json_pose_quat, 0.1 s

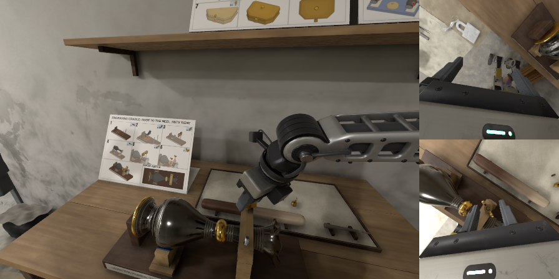R 420 -170 173, 38 14 -91, 36 -93 1, 44. L 380 299 308, 0 0 -100, 0 -100 0, 110. Base. Camera 131 -18 464, 90 -17 -39, -19 -98 0
{"right": {"position": [0.420, -0.170, 0.173], "rotation": [0.035, -0.962, -0.179, -0.204], "gripper": 0.044}, "left": {"position": [0.380, 0.299, 0.308], "rotation": [0.000, 1.000, 0.001, 0.001], "gripper": 0.110}, "base": [0.000, 0.000, 0.000]}

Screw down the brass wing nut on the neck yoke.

{"right": {"position": [0.422, -0.172, 0.178], "rotation": [0.011, -0.981, -0.182, -0.060]}, "left": {"position": [0.380, 0.300, 0.308]}}
